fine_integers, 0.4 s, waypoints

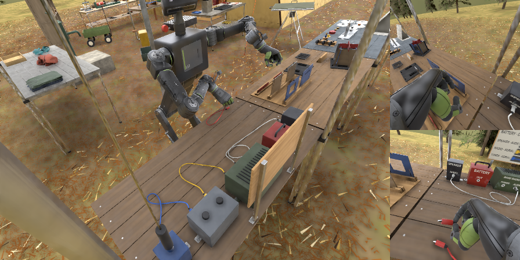R 302 96 79, 7 46 -88, 99 -14 0, 0, tips 15 37 106, 19 52 108, 6 45 63, -10 42 57, -22 41 51. L 457 337 269, 40 -24 -88, -51 -86 0, 10, tips 17 -29 106, 17 -65 108, 6 -44 74, -10 -40 66, -22 -40 59. Base. Camera 973 -807 827, -58 49 -65, 71 69 -11
30151,9592,7860,-21000,-18185,-5265,0,1509,3712,10621,1902,5230,10757,639,4481,6292,-1011,4156,5651,-2173,4099,5121,45683,33652,26855,28252,-7680,7032,1036,1731,-2899,10623,1740,-6518,10807,602,-4353,7386,-997,-4042,6627,-2167,-3955,5910,0,0,0

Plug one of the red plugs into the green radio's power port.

29966,9610,7899,-20995,-18179,-5271,0,1909,4912,9921,2110,4102,10056,641,4459,6344,-1017,4334,5573,-2161,4167,5048,45468,33658,26951,28249,-7683,7063,1051,1732,-2831,10693,1709,-6494,10769,573,-4357,7469,-998,-4045,6642,-2120,-3941,5828,561,1,-1
